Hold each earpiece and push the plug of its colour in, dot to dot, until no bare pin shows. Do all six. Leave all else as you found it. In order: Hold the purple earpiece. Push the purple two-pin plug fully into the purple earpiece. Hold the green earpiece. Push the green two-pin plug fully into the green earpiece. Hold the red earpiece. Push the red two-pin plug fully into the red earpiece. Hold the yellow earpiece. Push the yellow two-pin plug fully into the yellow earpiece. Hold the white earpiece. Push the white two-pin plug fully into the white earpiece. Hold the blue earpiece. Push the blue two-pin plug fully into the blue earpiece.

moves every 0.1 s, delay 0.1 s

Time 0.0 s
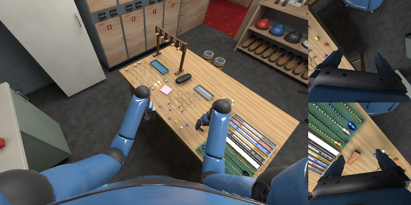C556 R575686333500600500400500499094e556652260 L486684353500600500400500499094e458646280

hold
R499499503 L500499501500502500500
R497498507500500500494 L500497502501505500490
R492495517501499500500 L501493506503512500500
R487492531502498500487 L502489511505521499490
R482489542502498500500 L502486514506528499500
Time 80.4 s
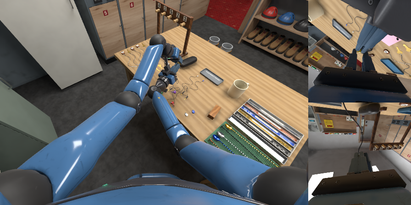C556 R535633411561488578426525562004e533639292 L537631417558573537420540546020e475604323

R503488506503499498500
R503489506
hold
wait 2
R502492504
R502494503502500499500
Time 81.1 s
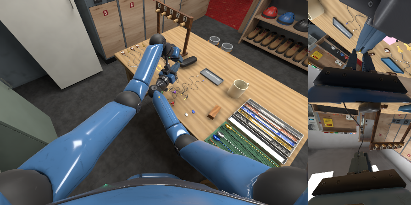C556 R536632412561487578426526562004e533639293 L538630417558572537421540546020e475604323

R501497501501500500500
R501500499500500500500
R500502498500500500500
R500504498499500501500
R499504498
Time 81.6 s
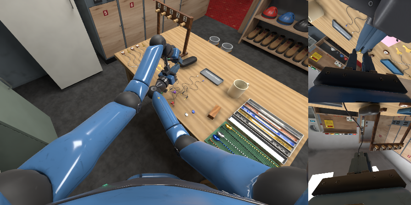C556 R535634411561489578426526562004e533639292 L537632416557574536420540545020e475604322

R499503498499500501500
hold
R500501499500500500500
hold
hold
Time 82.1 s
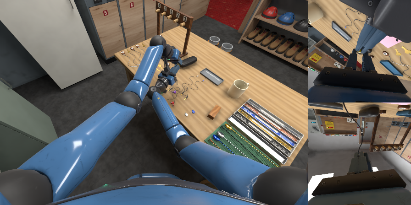C556 R535635410561490578426525562004e533639292 L537633416557575535420540545020e475604322

R500499500500500500510
R500499500500500500505
hold
R499500500
R498500499 L502498499
R498501497 L502497501
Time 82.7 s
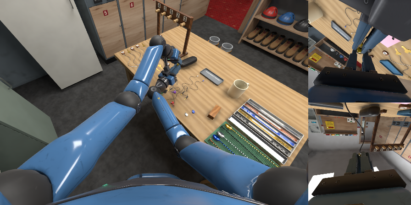C556 R535635410562490578426525562011e533639292 L537633416557574535420540545020e475604322

R501502494498499502500 L502496503
R507503492496497505500 L502497503
R524504495491495510500 L501498501
R540505500487493515504
R547504503484491517500 L500502495499501502500
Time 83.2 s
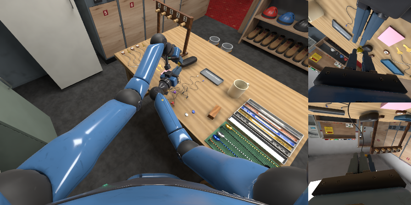C556 R540636408559501581421523557008e537643287 L538632417557574535420540545020e476602324

R548504504483490517506 L501505490498502503500
R548504505482490516500 L502511481496504506500
R548504506481489515500 L502516471494506509500
R549504506480487514500 L503520463492508512500
R552505505477486514500 L503524456490509514500
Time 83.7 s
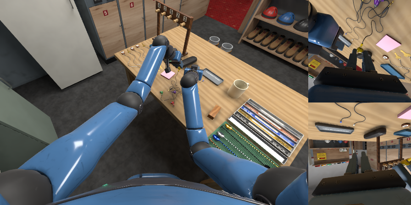C556 R566639410537543582407512536014e550644288 L538636409552581527420535548020e477605321

R552504505476486513504 L503526452490509516500
R549503505477486511500 L503527451490509517500
R539503504482488508500 L504527451490509517500
R524501502488492504500 L503527451490508517500
R511500500494496502500 L502526452490507517500
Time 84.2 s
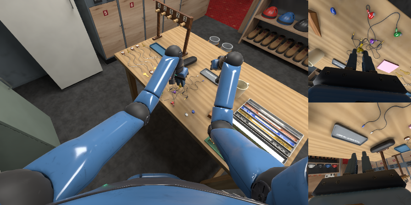C556 R593641413506577563400500509018e570630307 L540650384529596505420521556020e484611313

L502525454492507518500
R500499499 L502525461495507517500
L502524473498506514500
L501522485500504509500
L501518494501502505500
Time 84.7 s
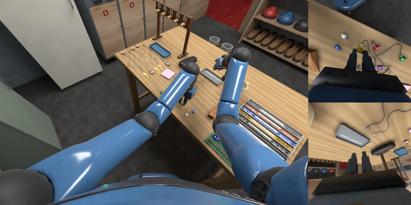C556 R596641413502581559400499505018e573627310 L541664363498600492424504564020e492614306

L500513499
L500506500
L500502500500500500513
hold
hold
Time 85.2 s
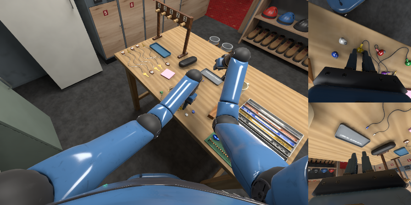C556 R596641413502581559400499505018e573627309 L542670361493599493425500566020e494614304

hold
hold
hold
hold
hold
L500497499
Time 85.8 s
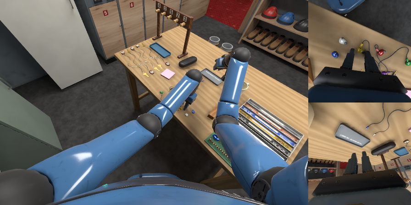C556 R596641413502581559400499505018e573627309 L542670361493599493425500566033e494614304

L500494498
L503489495
L506486489
L511486481
L513490475
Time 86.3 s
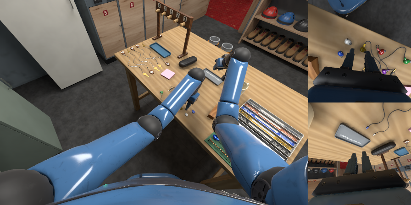C556 R596641413502581559400499505018e573627309 L543665357493600493425500566033e494615303

L512494478
L507497486
L503499494
hold
hold
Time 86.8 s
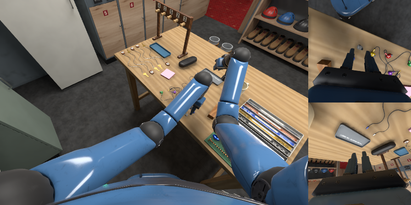C556 R596641413502581559400499505018e573627309 L548663350493599493425499566033e496618298

L500501500500499499500
L500503500
L500509500500498500500
L500513500500497500500
L500513500
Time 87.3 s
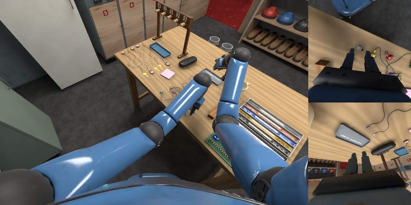C556 R596641413502581559400499505018e573627309 L548666350494600493423500564033e496619298

L499512500500499500500
L499508500
L500504500
hold
hold
L500500500500500500467
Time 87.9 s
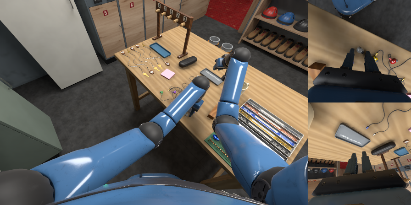C556 R596641413502581559400499505018e573627309 L548670350494600492422500563033e495619298

hold
hold
hold
hold
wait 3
R498501501500503500500 L500498499
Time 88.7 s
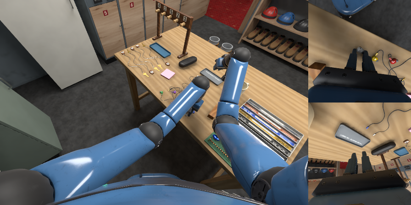C556 R596641413502581559400499505018e573627309 L548670350494600492422500563020e495619298

R496504503500507500500 L499494500
R491509507501514499500 L496489504500498499500
R486514511502522499500 L491486509501496497500
R481517513502528499500 L481486518502492494500
R480519514502531499500 L471489527503487491500
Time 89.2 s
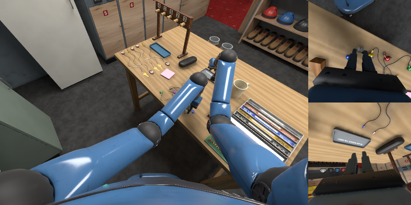C556 R591646417518580558405499531018e567628310 L545666353497600493420502559020e493620299

R480519515502532498500 L466491533503485489500
R480519515501532498500 L463493535505484488500
R482517514501528498500 L464494535506483489500
R485514511501524498500 L466494533506484490500
R489510507501518499500 L469494531506485491500
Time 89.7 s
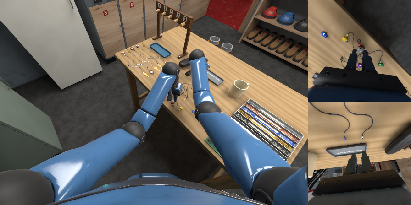C556 R581657425549577540436500577018e554618320 L526661371519598504407516534020e479627302

R493505504501511499500 L470495529506485492500
R497502502 L477496522505488494500
R499500500500501500500 L486497513503493497500
R500500499 L494498506502497499500
hold
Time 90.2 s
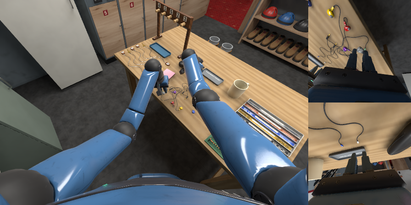C556 R579659427556576533448500586018e550607328 L514659383527595517404525516020e469630303

hold
R500502500501500499500
R500506500503500496500
R499513499505499492500
R499518499507498489500
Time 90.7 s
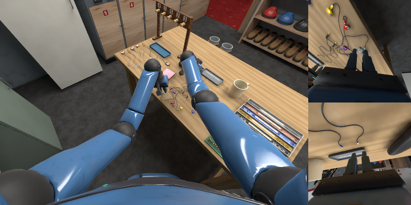C556 R578661427559573536448500586018e549608327 L514659383527595517404525516020e469630303

R499518499506498491500
R498514499504499494500
R499508500502500497500
R500503500
hold
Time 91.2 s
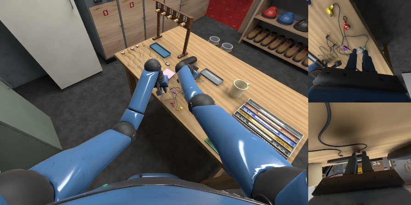C556 R578668427566562542447500584018e546611325 L514659383527595517404525516020e469630303

hold
R501501500500500500483
hold
hold
hold
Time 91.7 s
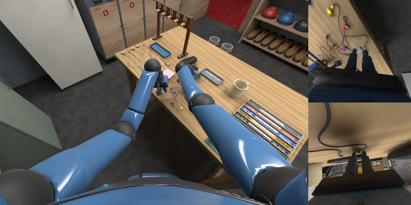C556 R578668427566562542446500584017e546610325 L514659383527595517404525516020e469630303

R500501500
hold
R500501500
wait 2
R500499500
R500495500
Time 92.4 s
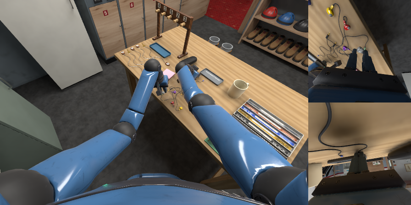C556 R578668427566562542447500585004e546611325 L514659383527595517404525516020e469630303

R499488498500498499500
R497482494500495498500
R495481488499491498500 L500499499500499500500
R493482483499488497500
R492484481500487496500 L501499500
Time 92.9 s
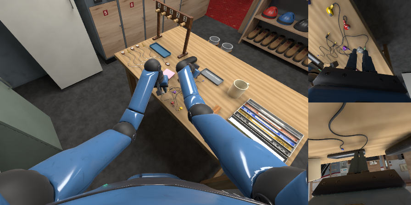C556 R577662424564562546440502580004e547621317 L514659383527595517404525515020e469630303

R490483478500484495500 L505496502499497500500
R488481473499479494500 L510492504498494499500
R486480469500476493500 L515488506498491499500
R485477464501473493500 L525481510496484498500
R483475461501471492500 L534474513494478497500
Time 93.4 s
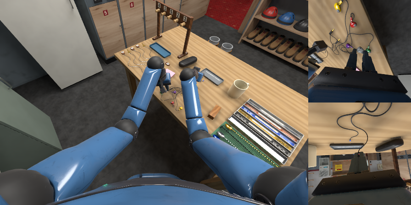C556 R571652410549557566417509555004e549640295 L518656385527595517404526507020e472627306

R483474460503469492500 L538470515494476497500
R483474460504468492500 L539470516495476496500
R482474461504468493500 L536472515496477496500
R481475464505470494500 L530476512496480496500
R482477472505474495500 L520483508498487496500
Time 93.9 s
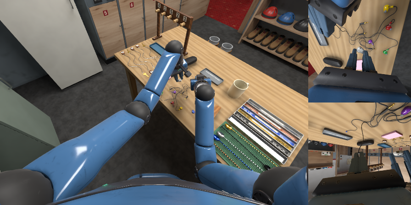C556 R561638388512548587402521501004e553651269 L538641393524595518412530463020e485608316

R485481483504479496500 L510491505500493498500
R488488499502488498500 L504497502500497499500
R491494510501495499500
R495497511
R498498506500499500500
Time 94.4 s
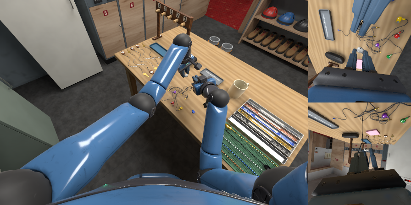C556 R554630382487543589408528473004e555651266 L544636395525595520419532450020e488601318

R499499502
hold
hold
L499500500
hold
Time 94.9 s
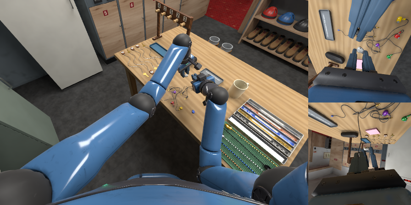C556 R553629384486543589408528472004e555651268 L544637395525595520419532450020e488601318

hold
hold
hold
hold
hold
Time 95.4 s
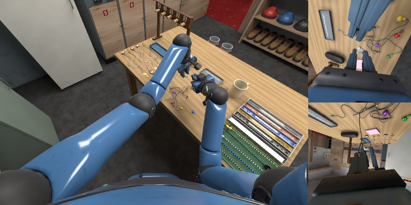C556 R553629384486543589408528472004e555651267 L544637395525595520419532450020e488601318

hold
hold
hold
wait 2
R498502501500501500500
R494505503
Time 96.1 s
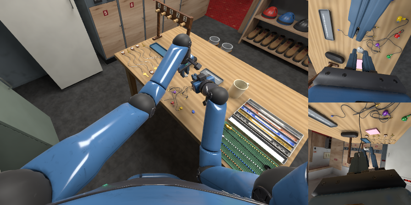C556 R553629384486543589408528472004e555651267 L544637395525595520419532450020e488601318

R490510505501502501500
R487512507501503501500
R488511507501502500500
R492507507501502500500
R496503505
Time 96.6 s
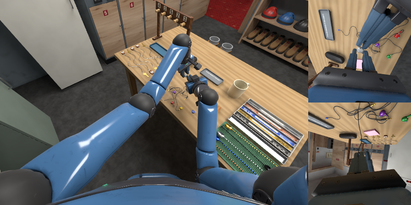C556 R547635387489542590407528476004e553651266 L544637395525595520419532450020e488601318

R498500503
R499500502
R499499502
hold
R500499500
